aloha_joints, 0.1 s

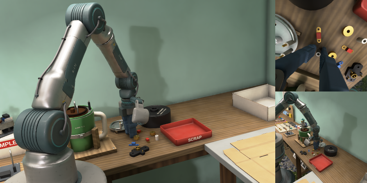R joints 16 42 105 0 34 -145, 549 -151 14, -1 0 -100, -77 -63 1, 17. Torso joints 171. Camera -866 -457 681, 93 17 -31, 15 -98 -10
[0.282, 0.726, 1.830, -0.003, 0.592, -2.537, 0.18, 0.171]

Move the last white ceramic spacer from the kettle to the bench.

[0.282, 0.727, 1.832, -0.004, 0.589, -2.536, 0.25, 0.171]
